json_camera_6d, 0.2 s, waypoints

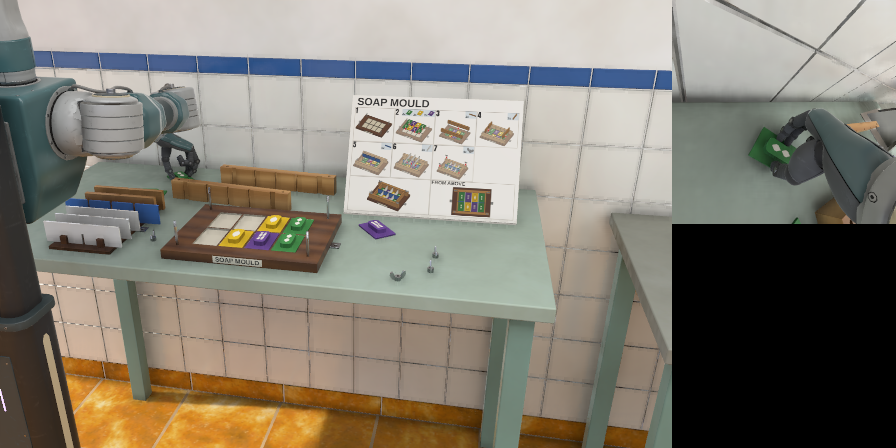R -442 -144 1886, 0 91 41, 83 -23 51, 31, tips 15 23 125, 24 69 126, 6 70 125, -10 40 66, -21 39 59. Base. Camera 669, -1 -91 -42
{"arm": {"position": [-0.442, -0.144, 1.886], "rotation": [-0.563, -0.341, 0.753, 0.827, -0.233, 0.512], "gripper": 0.031, "thumb": [0.015, 0.023, 0.125], "index": [0.024, 0.069, 0.126], "middle": [0.006, 0.070, 0.125], "ring": [-0.010, 0.040, 0.066], "little": [-0.021, 0.039, 0.059]}, "base": [0.000, 0.000, 0.000]}

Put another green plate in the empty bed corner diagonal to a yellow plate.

{"arm": {"position": [-0.442, -0.145, 1.886], "rotation": [-0.563, -0.341, 0.752, 0.826, -0.234, 0.512], "gripper": 0.022, "thumb": [0.015, 0.028, 0.125], "index": [0.024, 0.063, 0.126], "middle": [0.006, 0.065, 0.125], "ring": [-0.010, 0.040, 0.066], "little": [-0.021, 0.039, 0.059]}, "base": [0.000, 0.000, 0.000]}
